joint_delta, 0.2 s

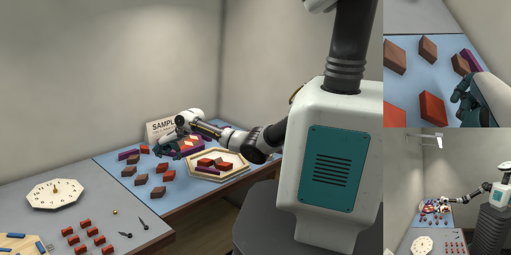R joints 30 31 64 38 -62 -20, 564 -474 50, 0 0 -100, 100 7 0, 29, tips 16 16 107, 16 77 107, 6 43 74, -10 40 66, -21 39 60. Torso joints 446. Base. Camera 30 646 730, 33 -86 -39, -93 -37 2

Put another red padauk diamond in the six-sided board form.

R553478424516507412499t501500500i500500500m500501500r500500500l500500500 B500500500
